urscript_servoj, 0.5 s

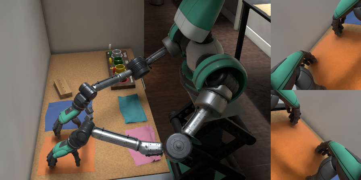R joints 65 -2 -52 59 20 -69 35, 653 61 831, 1 -1 -100, 98 20 0, 80, tips 15 -1 124, 21 94 125, 4 94 125, -12 95 122, -28 96 107. L joints 58 37 -42 76 50 -62 6, 662 234 833, 1 0 -100, -96 29 -1, 80, tips 15 1 124, 21 -94 125, 4 -94 125, -13 -95 122, -27 -92 108. Torso joints 221. Base. Camera 497 1132 1763, -11 -82 -56, -99 14 -1
servoj([1.1397, -0.0266, -0.9099, 1.0375, 0.3517, -1.2023, 0.6150]) # right
rq_move(43) # right
set_thumb([0.015, -0.001, 0.124]) # right
set_index([0.021, 0.094, 0.125]) # right
set_middle([0.004, 0.094, 0.125]) # right
set_ring([-0.012, 0.095, 0.122]) # right
set_little([-0.028, 0.096, 0.107]) # right
servoj([1.0107, 0.6429, -0.7391, 1.3233, 0.8732, -1.0812, 0.1064]) # left
rq_move(43) # left
set_thumb([0.015, 0.001, 0.124]) # left
set_index([0.021, -0.094, 0.125]) # left
set_middle([0.004, -0.094, 0.125]) # left
set_ring([-0.013, -0.095, 0.122]) # left
set_little([-0.027, -0.092, 0.108]) # left
set_torso([0.221])
set_base([0.000, 0.000, 0.0000])

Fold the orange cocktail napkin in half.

servoj([1.1671, -0.0226, -0.9758, 0.9804, 0.3984, -1.1444, 0.6405]) # right
set_middle([0.004, 0.095, 0.125]) # right
servoj([1.0122, 0.6156, -0.7444, 1.2634, 0.8796, -1.0525, 0.0788]) # left
set_little([-0.028, -0.096, 0.106]) # left
